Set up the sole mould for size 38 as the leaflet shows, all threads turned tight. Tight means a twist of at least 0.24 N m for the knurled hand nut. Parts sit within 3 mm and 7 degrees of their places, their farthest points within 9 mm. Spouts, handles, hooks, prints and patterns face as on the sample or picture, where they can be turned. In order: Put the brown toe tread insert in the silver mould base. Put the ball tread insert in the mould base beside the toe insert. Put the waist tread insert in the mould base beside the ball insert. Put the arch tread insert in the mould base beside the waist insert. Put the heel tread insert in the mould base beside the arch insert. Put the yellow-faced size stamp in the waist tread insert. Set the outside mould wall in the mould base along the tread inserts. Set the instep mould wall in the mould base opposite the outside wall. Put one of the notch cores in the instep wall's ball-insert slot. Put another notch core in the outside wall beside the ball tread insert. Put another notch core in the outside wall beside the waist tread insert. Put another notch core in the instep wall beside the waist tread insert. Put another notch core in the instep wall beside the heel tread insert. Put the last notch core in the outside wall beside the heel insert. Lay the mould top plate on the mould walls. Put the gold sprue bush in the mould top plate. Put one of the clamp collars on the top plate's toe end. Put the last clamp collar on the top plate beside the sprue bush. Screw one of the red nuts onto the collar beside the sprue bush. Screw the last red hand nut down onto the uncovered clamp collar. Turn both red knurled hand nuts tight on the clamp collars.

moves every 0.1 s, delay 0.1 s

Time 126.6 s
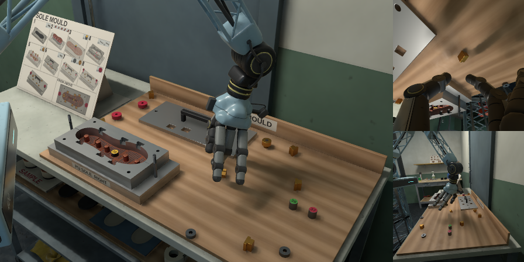C534 R511663463468594494516500401032t500471676i530625656m500527678r470625657e467508436

R513510494501528504500
R509510495501520503500
R504506498500511501500
R501503499500504500500
hold
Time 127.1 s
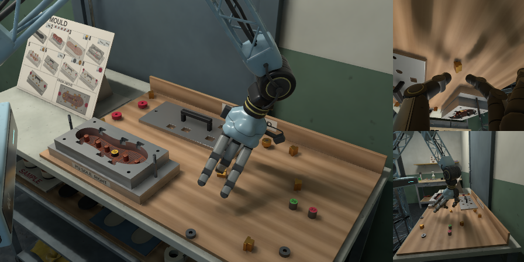C534 R517668461463592511472500404032t500471676i530625656m500527678r470625657e475513431

hold
R501502500
R501505500501499500500
R502510500
R502512500500499500500
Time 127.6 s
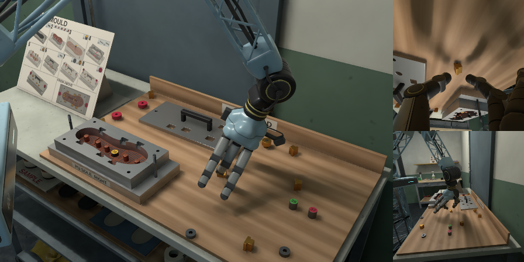C534 R517669461463592511472500404032t500471676i530625656m500527678r470625657e475513431

R501514500500499500500
R499514500
R499511499
R500507500
hold
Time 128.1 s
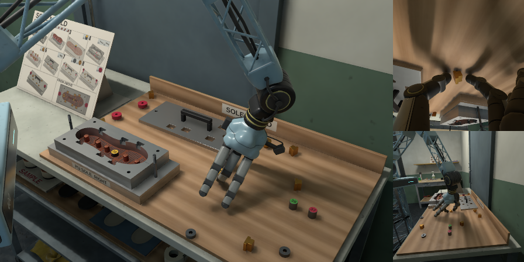C534 R518676461463592511473500404032t500471676i530625656m500527678r470625657e478518432

R500502500
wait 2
R500501499t500502500m500497500
Rt500504500m500496500
Rm500496500
Rt500504500m500496500
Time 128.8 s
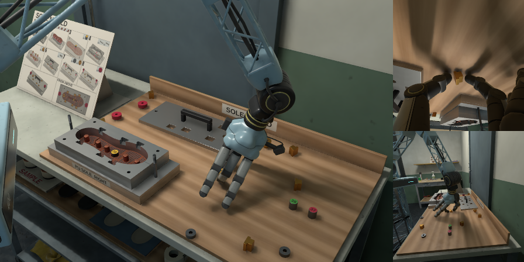C534 R518676461463592511473501404028t500473676i530625656m500524678r470625657e479518432

Rt500505500m500496500
Rt500505500m500496500
Rt500505500m500496500
Rt500506499m500496500
Rt500506499m500496500
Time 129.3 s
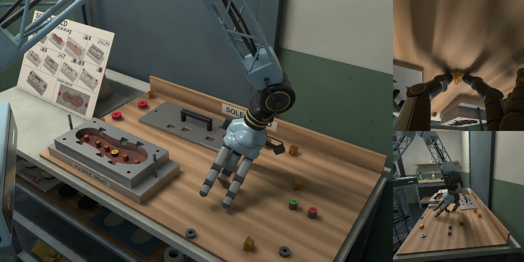C534 R518676462463592512473501404021t500475676i530625656m500519678r470625657e479518432

Rt500506499m500495500
Rt500502499m500499499
Rt500506498i500497503m500492497r500497502
Rt500511496i500493506m500485493r500494505
R499501499t500515495i500493506m500481492r500493506
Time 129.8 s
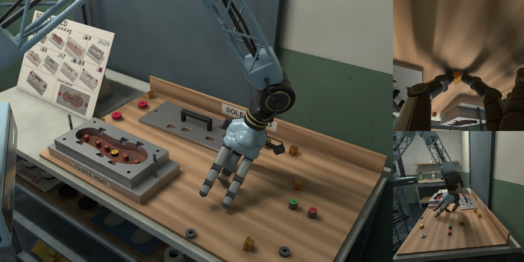C534 R518676461463592512473501404016t500477676i530624658m500516677r470623659e479518432

R499499499i500492506m500483493r500492506
Rt500515494i500492506r500492506
R500499499t500512496i500492506m500486495r500492506
Rt500508497i500492505m500492497r500492505
Rt500506498i500492505m500494498r500492505
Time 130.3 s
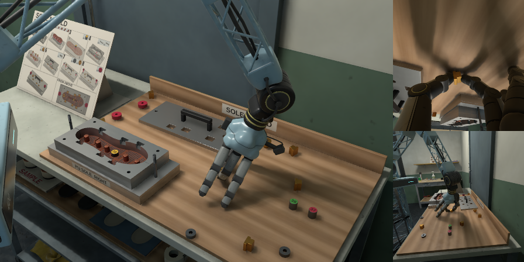C534 R518676461463592511473501404013t500478676i530612667m500515677r470611667e479518432

Ri500492505r500492505
Ri500492505r500492505
R500498500500500499500t500508497i500492504m500491497r500493504
R500493500499500498500t500509497i500495503m500489496
R500488500498500495500t500510496i500495502m500487495
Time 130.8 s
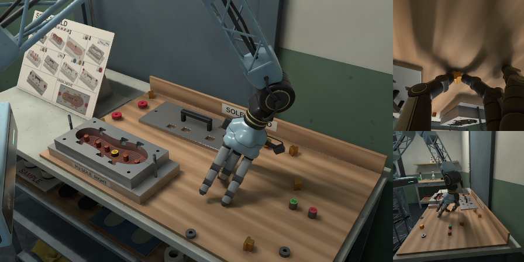C534 R518675461463592511473500404014t500478676i530601673m500516677r470600675e478518432

R501487500494501488500t500507497i500496502m500491497r500498501
R501490499491502482500t500507498
R501493500490502479500i500497501m500492497e460478525
R501496499490502480500t500508497m500490496r500499500e461484526
R502497498490502481500t500510496m500488495e461491531
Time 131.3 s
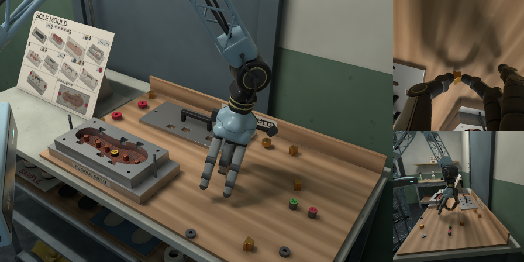C534 R519671461488599500470496405014t500478676i530595676m500516677r470597676e465508439

R501498500491501483500t500511496m500486495r500499500
R501499501491501484500t500512495m500483493r500498501
R502500499491502484500t500513495m500482493
R502500499491502484500
R501500500491501485500
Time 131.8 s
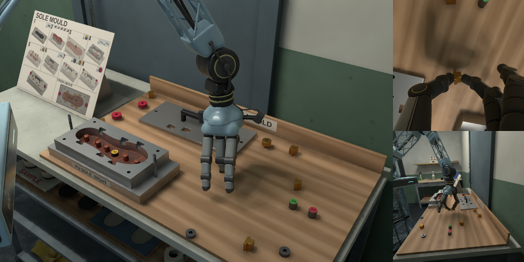C534 R520670460516598485465491407013t500479676i530595676m500515677r470595676e446507456

R501502500491501485500
R501502499491502485500
R501502499491502485500
R502502500491501485500
R502503499490501485500
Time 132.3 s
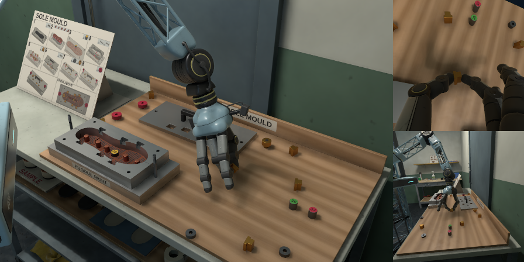C534 R521670460538588471460487409013t500479676i530595676m500515677r470595677e422519477

R502503499490502484500
R501504500490502484500
R502504500490502485500
R502504499490501486500
R502504499491501486500
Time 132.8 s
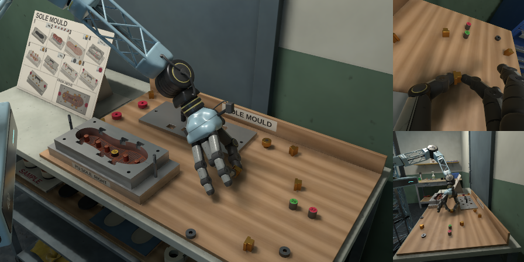C534 R522672459555572458455484412013t500479676i530595676m500515677r470595677e395548495

R502504499491501486500
R502504499491501487500
R502503500494501491500
R501501499497500495500
hold
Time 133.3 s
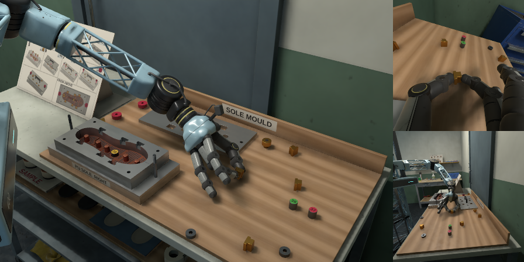C534 R524673459568552448449482416013t500479676i530595676m500515677r470595677e376580500

hold
R500503500
R500506500
R500506500e499510500
R500505500e497511500
